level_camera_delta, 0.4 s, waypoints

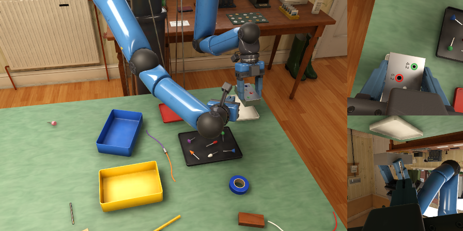R 204 617 736, 43 31 85, -90 16 40, 3. L 294 656 818, 11 90 -42, -97 0 -25, 60. Base. Camera 1608, 1 68 73, 100 -1 0

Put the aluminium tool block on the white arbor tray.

R534485552529513499498 L490497525501519500490 B500500500
